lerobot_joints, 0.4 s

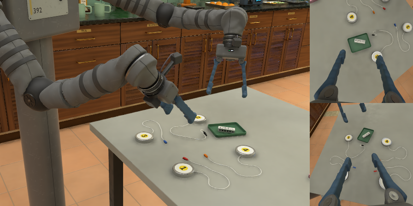R joints 32 -4 -2 87 84 -124 165, 610 -25 123, 17 69 -70, 97 -24 0, 70. L joints 60 36 -52 68 -131 98 -82, 667 235 115, 12 -39 -91, -96 -27 -1, 105. Camera 979 -865 534, -44 81 -39, 87 48 3
{"right_j1.pos": 32.4, "right_j2.pos": -4.2, "right_j3.pos": -2.1, "right_j4.pos": 86.6, "right_j5.pos": 84.0, "right_j6.pos": -123.7, "right_j7.pos": 164.6, "right_grip.pos": 57, "left_j1.pos": 60.0, "left_j2.pos": 35.6, "left_j3.pos": -52.3, "left_j4.pos": 68.4, "left_j5.pos": -131.4, "left_j6.pos": 98.2, "left_j7.pos": -81.6, "left_grip.pos": 84}

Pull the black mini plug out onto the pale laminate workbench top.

{"right_j1.pos": 32.4, "right_j2.pos": -4.3, "right_j3.pos": -2.1, "right_j4.pos": 86.6, "right_j5.pos": 83.9, "right_j6.pos": -123.7, "right_j7.pos": 164.7, "right_grip.pos": 57, "left_j1.pos": 60.2, "left_j2.pos": 36.3, "left_j3.pos": -52.4, "left_j4.pos": 68.7, "left_j5.pos": -130.9, "left_j6.pos": 98.9, "left_j7.pos": -82.1, "left_grip.pos": 84}
